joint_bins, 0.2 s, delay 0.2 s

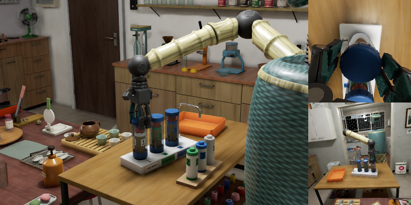R joints 115 18 64 98 113 71 -10, 715 69 1085, 0 0 -100, 99 -17 0, 70. Torso joints 710. Base. Camera -454 936 1616, 74 -60 -29, -63 -78 -1

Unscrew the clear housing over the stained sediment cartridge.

136 124 118 128 137 119 205 160 128 128 128 128
